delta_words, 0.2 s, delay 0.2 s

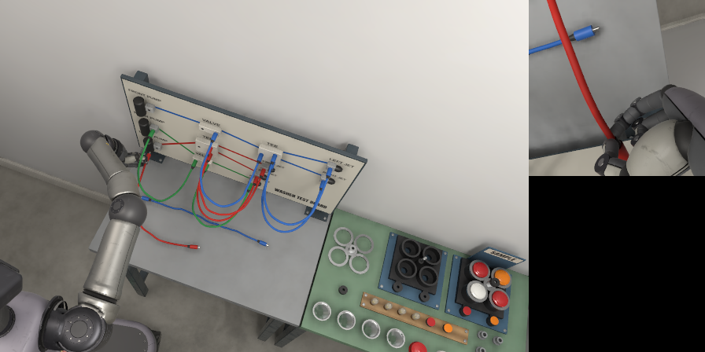R -224 1326 674, 94 32 12, -34 93 14, 0, tips 15 31 90, 16 46 92, 6 38 53, -8 37 47. Base. Camera 1443, 10 89 44, 99 -11 0

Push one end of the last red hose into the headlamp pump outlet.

R right 12 down 9 away 8 tipnear 1 ccw 1 tipright 1t501507497i501493496m500500500r500500500 B500500500
